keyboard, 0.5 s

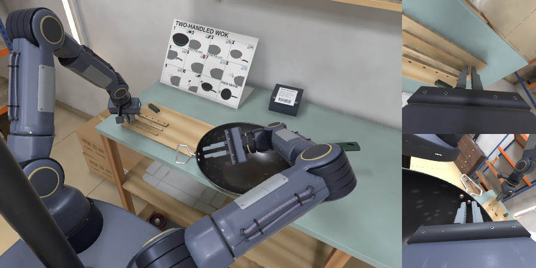R 23 657 638, -94 35 4, -22 -67 70, 13. L -280 714 878, 1 93 36, -100 0 2, 10. Base. Camera 746, 0 67 74, 100 0 0

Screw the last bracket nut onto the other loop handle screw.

L> w1 x6
